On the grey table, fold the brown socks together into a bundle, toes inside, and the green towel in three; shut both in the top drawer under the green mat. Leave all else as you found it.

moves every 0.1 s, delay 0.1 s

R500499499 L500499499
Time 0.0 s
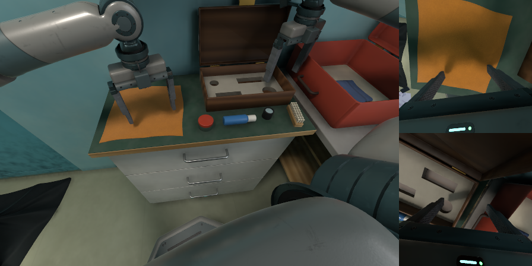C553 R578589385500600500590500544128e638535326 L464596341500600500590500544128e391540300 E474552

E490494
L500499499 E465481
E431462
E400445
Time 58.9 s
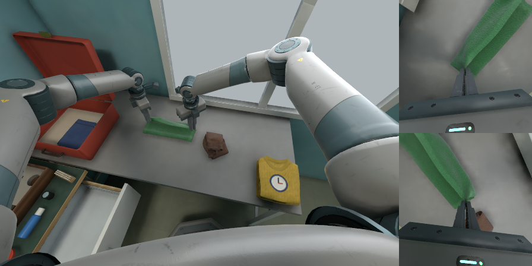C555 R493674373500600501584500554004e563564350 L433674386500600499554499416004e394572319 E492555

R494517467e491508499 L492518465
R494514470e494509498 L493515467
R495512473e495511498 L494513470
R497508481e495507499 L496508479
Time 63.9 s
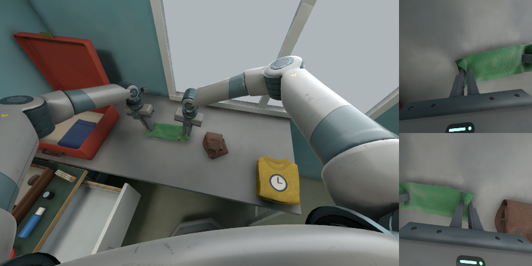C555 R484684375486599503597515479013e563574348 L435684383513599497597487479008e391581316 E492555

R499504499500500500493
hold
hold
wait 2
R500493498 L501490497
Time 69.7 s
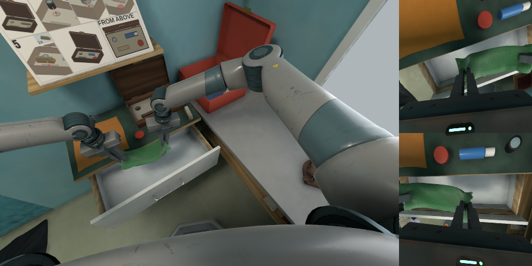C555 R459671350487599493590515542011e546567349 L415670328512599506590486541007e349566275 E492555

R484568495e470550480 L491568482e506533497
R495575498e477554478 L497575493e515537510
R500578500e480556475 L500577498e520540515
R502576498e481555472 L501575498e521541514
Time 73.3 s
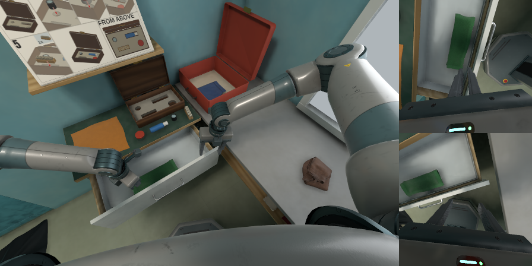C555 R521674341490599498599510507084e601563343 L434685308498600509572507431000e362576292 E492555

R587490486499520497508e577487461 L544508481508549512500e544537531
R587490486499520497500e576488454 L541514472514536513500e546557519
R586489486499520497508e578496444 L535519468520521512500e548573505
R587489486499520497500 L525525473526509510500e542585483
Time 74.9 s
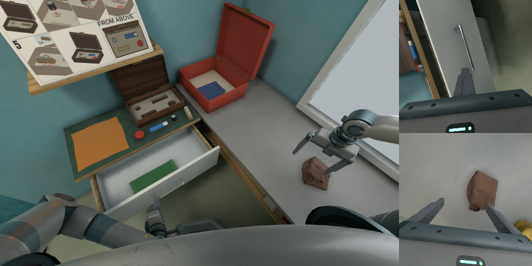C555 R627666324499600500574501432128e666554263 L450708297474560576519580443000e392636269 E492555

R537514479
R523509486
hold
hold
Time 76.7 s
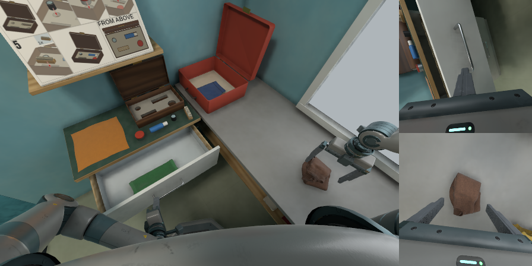C555 R636670319500600500573500431128e667554256 L450708297475560576519580443000e392635269 E492555

R511526502
R509534501
R505534500
R502531500500500500477
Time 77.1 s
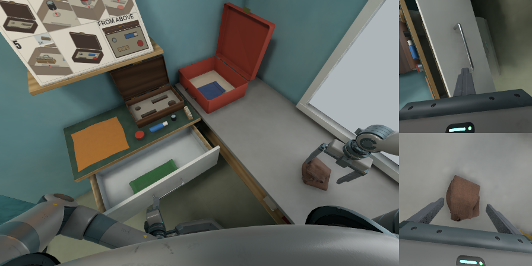C555 R640678320500600500573500431128e666555263 L450708297475560576519580443000e392635269 E492555

R500520500
R499512499500500500463
R499504498
R499502497500500499490
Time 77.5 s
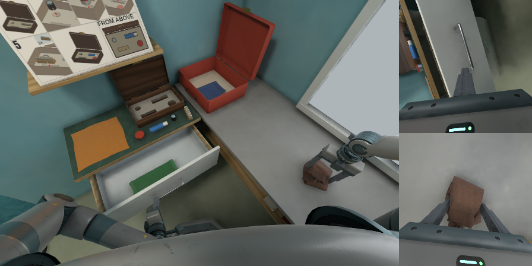C555 R640685320499600500573501431080e665556267 L450708297475560576519580443000e392635269 E492555

R500502497500500499490
R501502498500500499490
R501501497499500500490
R501501496499500499490
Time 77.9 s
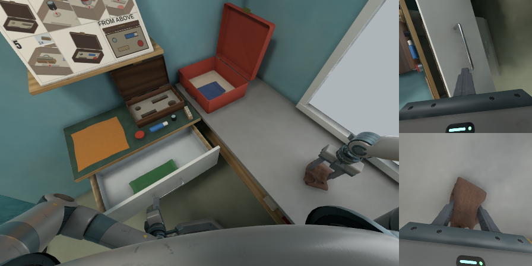C555 R640685320499600501573501432061e666556266 L450708297475560576519580443000e392635269 E492555

R501501497499500499490
R501501497499500499490
R500501497499500499490
R500500497499500499490
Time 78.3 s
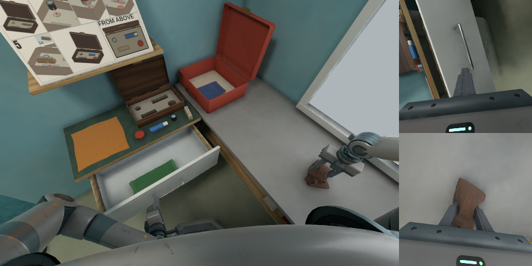C555 R640685320499600501573501432043e666556266 L450708297475560576519580443000e392635269 E492555

R502492499499501499490
R504481501499501500490
R507468505499500500490
R508458507500500500490
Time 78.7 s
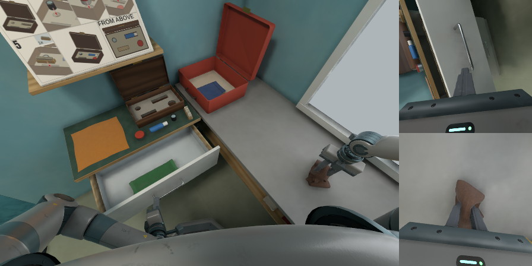C555 R640683320500600501573500431025e666556265 L450708297475560576519580443000e392635269 E492555

R507457508500500500490
R506463506500500500491
R504475505500500500491
R502486502500500500492
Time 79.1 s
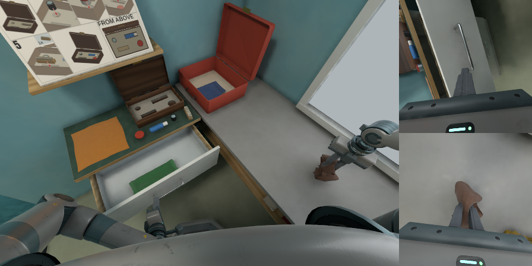C555 R643671323500600500573501431015e667554258 L450708297475560576519580443000e392635269 E492555

R500494500500500500492
R499497499500500500493
hold
hold
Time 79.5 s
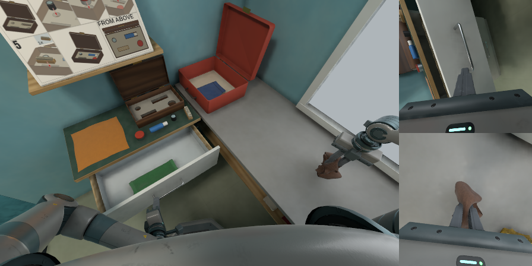C555 R643668323500600500573500431014e667553256 L450708297475560576519580443000e392635269 E492555

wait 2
R489499503
R476499506500501500500
R456500511
R441500515500502500500
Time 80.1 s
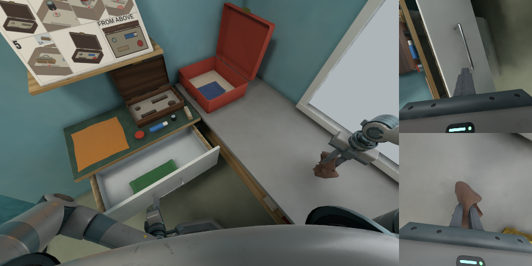C555 R638668325500600500572500431014e666554260 L450708297475560576519580443000e392635269 E492555

R428500519500503500500
R421500521500504500500
R417499521500504500500e479511567
R415499522500504501500e473509572
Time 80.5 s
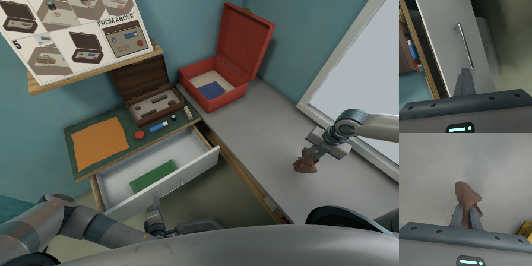C555 R614668331500600500570500428014e662557277 L450708297474560576519580443000e392635269 E492555

R415499522e467510574
R415499522500503501500
R415500521500504500500
R414500521500504500500
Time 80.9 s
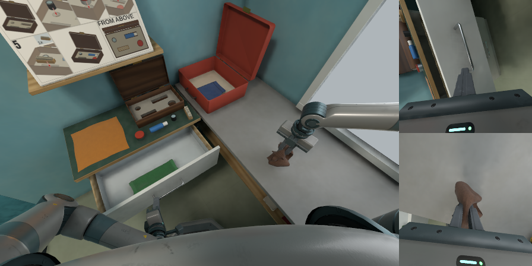C555 R588669339500600500567500426014e652560300 L450708297475560576519580443000e392635269 E492555

R414500521501504500500e445515569
R414499521501504501500e441513565
R414499522501504501500
R415499522500504501500
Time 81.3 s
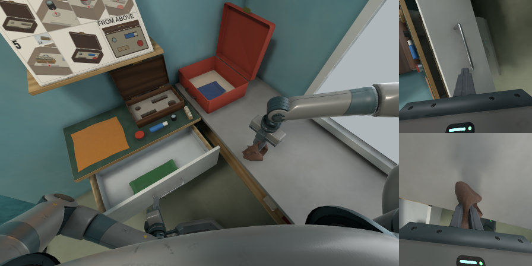C555 R562669346500600500564500423014e634565321 L450708296475560576519580443000e392635268 E492555

R415500521
R415500521500503500500e427513547
R415500521501504500500e423511543
R414499522501504500500e420510538
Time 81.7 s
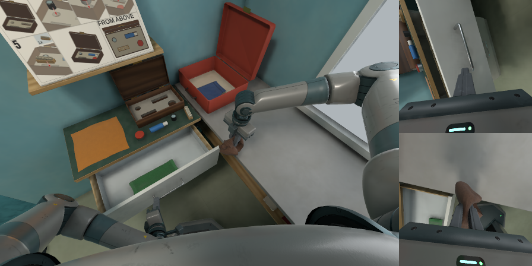C555 R538669352500600499561499421014e618568333 L450708296475560576519580443000e393635268 E492555

R414499522501504501500e422511531
R415500522501504501500e421513525
R417506521501504501500e420516519
R421514521501504501500e421519513
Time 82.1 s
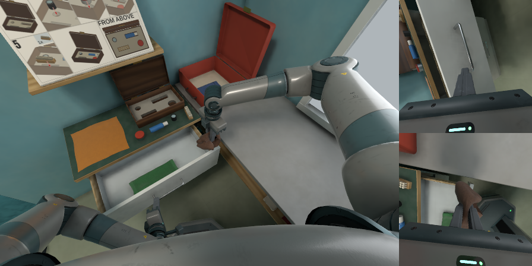C555 R509670360500600500557500418014e587572346 L450708296475560576519580443000e393635268 E492555

R434532517e429528505
R449551513e437536498
R469566509501501501500
R484575506
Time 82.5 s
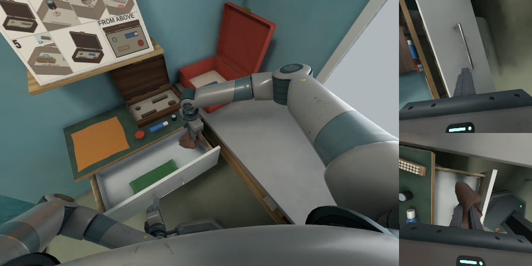C555 R491680364500600499556499417014e570579347 L450708296475560576519580443000e393635268 E492555

R495579503
R500581501e473550479
R501579501
R502574501
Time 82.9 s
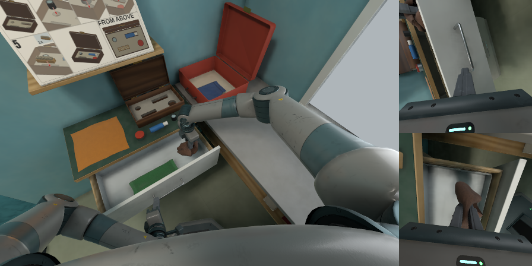C555 R488708366500600499555499417014e557597340 L450708296475560576519580443000e393635268 E492555

R502564501
R503554500
R503543499
R503534499501501499531
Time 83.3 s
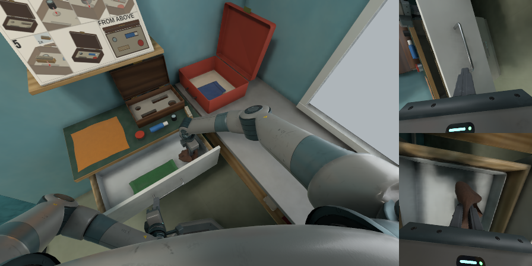C555 R488725366499600499555500417014e551607334 L450708296475560576519580443000e393635268 E492555

R502522499
R501511500
R501504500501500500500
R501501500501500500530
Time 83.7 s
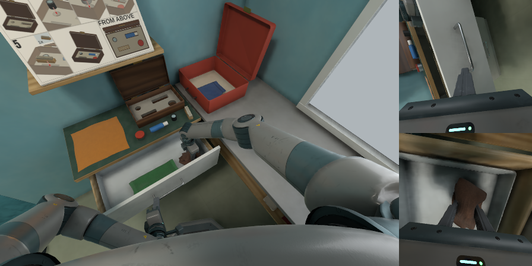C555 R488732366500600500555500416045e546613329 L450708296475560576519580443000e393635268 E492555

R502501500
R502499500500500500525
hold
R500497499500500501511
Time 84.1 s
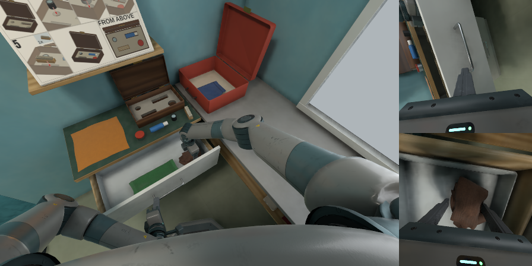C555 R489732366500600500555500416099e545613329 L450708296475560576519580443000e393635268 E492555

R501498499
R501496499
R502488500500500500500e504491507
R501476500e510483513
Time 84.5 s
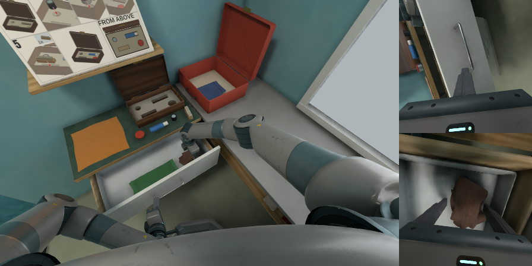C555 R488732366500600500555500416110e546613329 L450708296475560576519580443000e393635268 E492555

R501458500e519472521
R501443498e526465525
R501430498e530458527
R500422498e529455526
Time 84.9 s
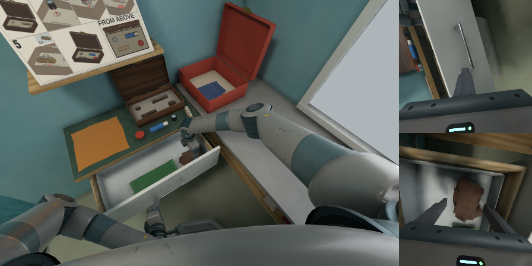C555 R489719366500600501555501416110e552606335 L450708296475560576519580443000e393635268 E492555

R500418498e526451525
R501416497e524450522
R506418491e526451519
R511421482e530454515
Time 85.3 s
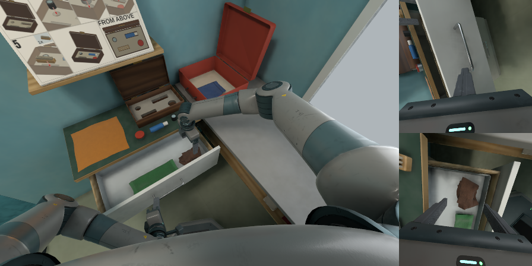C555 R488694366499600501555501416110e561591343 L450708296475560576519580443000e393635268 E492555

R521432467e537460510
R530444454
R535455447
R536463446
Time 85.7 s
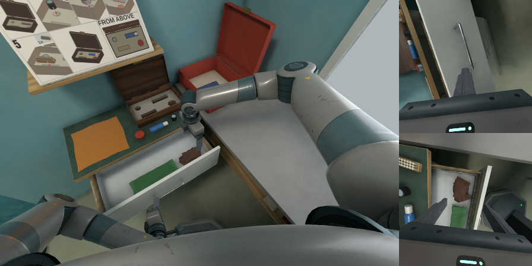C555 R496672354499600501555501416110e576575347 L450708296475560576519580443000e393635268 E492555

R530471454
R523479464e522488498
R514488477
hold
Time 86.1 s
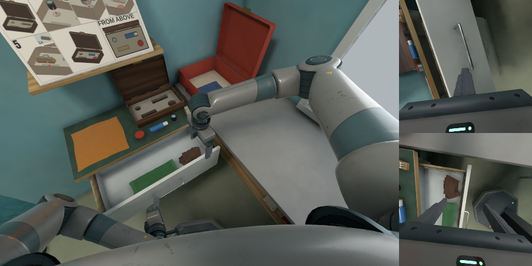C555 R504664342499600501555501416110e585571347 L450708296475560576519580443000e393635268 E492555

R503498494
hold
hold
hold
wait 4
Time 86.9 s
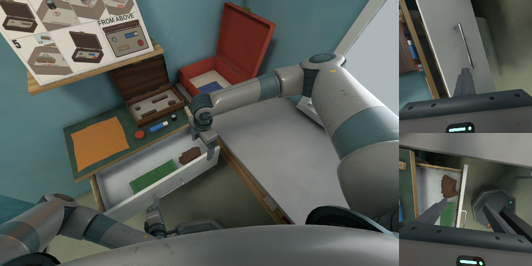C555 R505663341500600500555500416110e586571346 L450708296475560576519580443000e393635268 E492555

R501499498
hold
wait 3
L495499507e492497496
L491499514e485495492
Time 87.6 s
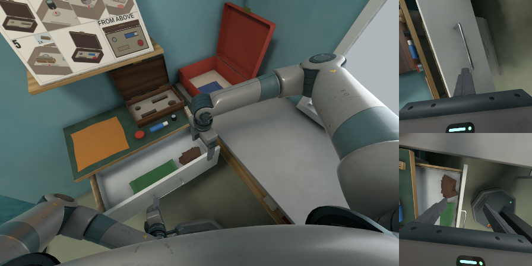C555 R505663341500600500555500416110e586571346 L450708297475560576519580443000e392635268 E492555

L485499521e479492488
L482499526e478490489
L479499532
L476499537
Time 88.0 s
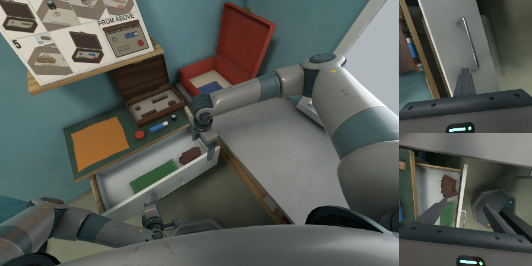C555 R505663341500600500555500416110e586571347 L446708304475561575519579442000e386633265 E492555

R500500500 L470499546501500500500
L468499549
L467499550e480476517
L467499550e483476518
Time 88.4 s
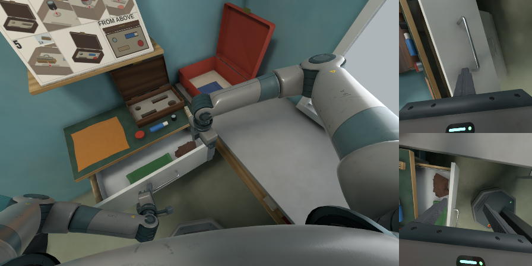C555 R505664341500600500555500416110e586571347 L437708317475561575519579442000e379626268 E492555

L467499550e485476518
L467499550e486477516
L468499550e488479514
L468499548e490480514
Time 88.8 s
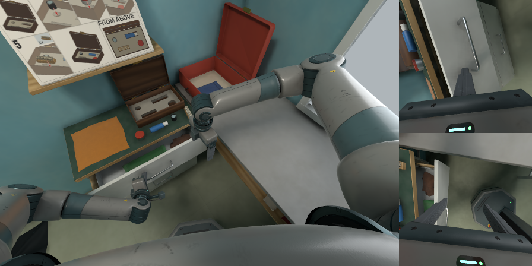C555 R505664341500600500555500416110e586571347 L428708330475561575519579442000e376621272 E492555

L471499544
L473499540
L477499535
L479498532
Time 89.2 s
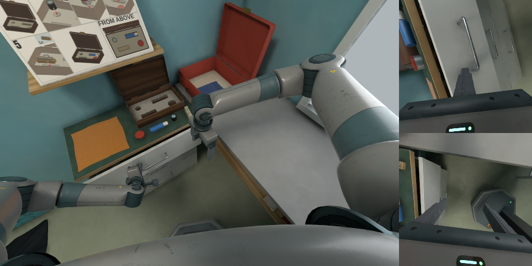C555 R505664341500600500555500416110e586571347 L419708344475561575519579442000e372614276 E492555

L482499528
L484499524
L486499521e500493509
L488498517
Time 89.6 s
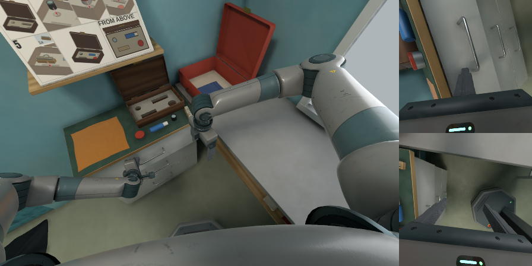C555 R505664341500600500555500416110e586571347 L415708351475561575519579442000e371612277 E492555

L491498513
hold
hold
hold
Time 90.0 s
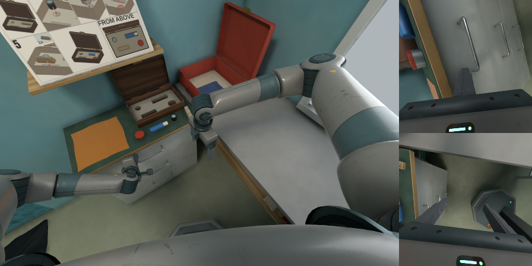C555 R505664341500600500555500416110e586571346 L413708353475561575519579442000e371611278 E492555

hold
L497499503
L496499505
L495499507
L495499508
L494499508
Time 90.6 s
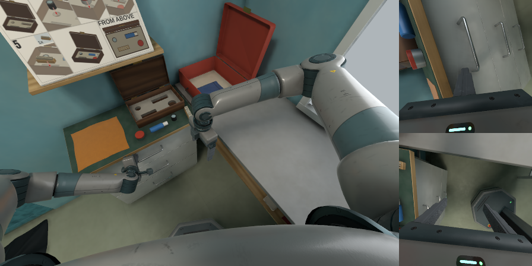C555 R505663341500600500555500416110e586571346 L412708354475561575519579442000e371611279 E492555

L494499508
L493499509
L492499511
L491499513
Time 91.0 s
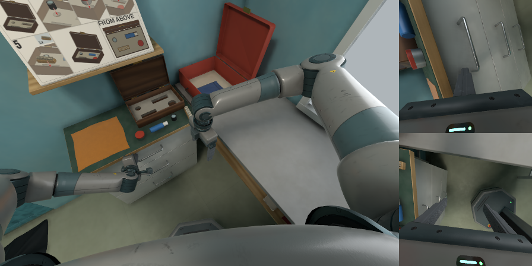C555 R505663341500600500555500416110e585571347 L412708355476561575519579442000e370610279 E492555

L500500500500500500500
L500499500501500500500
hold
hold
